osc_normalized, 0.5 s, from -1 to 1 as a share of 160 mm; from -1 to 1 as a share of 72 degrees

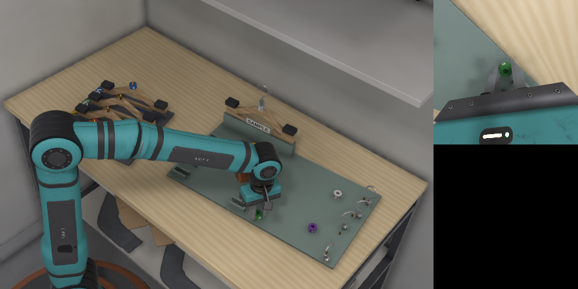R 426 -434 43, 0 0 -100, -76 65 0, 24. Camera -612 -798 1376, 65 32 -69, 46 -89 3

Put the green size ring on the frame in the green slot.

[0.110, 0.369, 0.563, -0.001, 0.000, -0.023, 0.99]
